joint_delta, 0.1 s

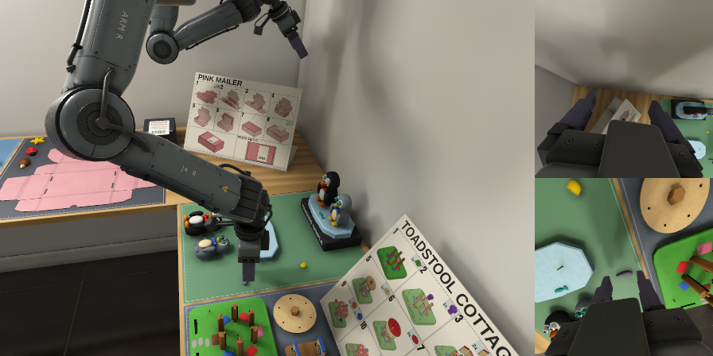R joints -28 40 -16 93 -36 -45 70, 177 -364 829, 0 0 -100, -12 -99 0, 45. L joints -18 0 0 139 4 -87 -4, 410 252 1180, 56 0 -83, 0 -100 0, 94. Torso joints 682. Base. Camera 107 -920 1514, 15 79 -59, 99 -15 5

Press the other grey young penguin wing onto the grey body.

R515487484464525512478500 L500499501500500500498500
